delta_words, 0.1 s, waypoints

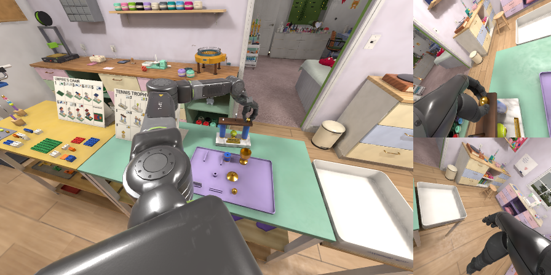R 504 231 -87, 0 100 0, 91 0 41, 96, tips 15 -12 123, 21 106 124, 4 106 125, -13 107 122, -28 104 102. L 213 448 624, 0 100 0, -93 0 -37, 16, tips 16 -32 124, 23 -63 125, 6 -63 125, -10 -41 57, -21 -41 52. Base. Head 66 42. Camera 612, -1 68 73, 100 1 0

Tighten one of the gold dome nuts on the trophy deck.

R left 1 tipaway 0t500500500 L right 1 up 1 away 1 tipnear 1 cw 22 close 15t499480493i499509497m500511496r499499500l500500500 B500500500
